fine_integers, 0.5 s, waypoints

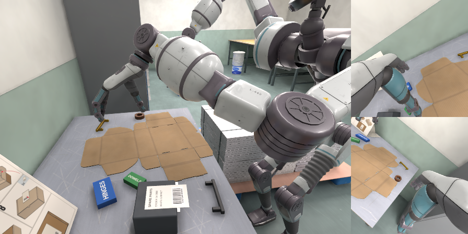R 506 -553 208, 0 0 -100, 100 0 0, 119, tips 21 -14 152, 30 130 154, 6 130 155. L 857 -89 225, 0 0 -100, -100 0 0, 119, tips 21 13 152, 30 -130 154, 6 -130 154. Base. Camera 888 541 496, -31 -84 -44, -94 35 -2
50629,-55267,20799,-22211,-22211,-14,11900,2126,-1355,15192,2996,12955,15362,573,13023,15453,85695,-8892,22461,-22215,22210,12,11900,2140,1350,15194,2993,-12958,15361,579,-13009,15449,0,0,0

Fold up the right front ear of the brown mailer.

50634,-55213,20837,-22217,-22215,-4,11900,2125,-1353,15192,2996,12954,15362,572,13022,15453,85702,-8809,22456,-22228,22211,8,11900,2140,1350,15194,2993,-12958,15361,579,-13009,15449,-565,-1239,-50
